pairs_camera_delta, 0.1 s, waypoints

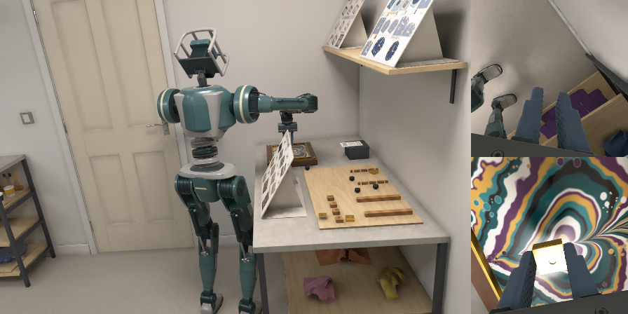R 316 -84 2208, 10 94 32, 99 -7 -11, 31. L -134 -111 2454, 11 94 33, 83 -27 49, 16. Base. Camera 770, -11 -94 -33

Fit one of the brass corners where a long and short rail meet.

R: position x=-88 y=-28 z=+120 rotation rx=+0.9 ry=+2.8 rz=+1.2 grip=-10 | L: position x=+0 y=+0 z=+0 rotation rx=+0.3 ry=+0.0 rz=+0.3 | base forward=+0 left=+0 turn_left=+0.0
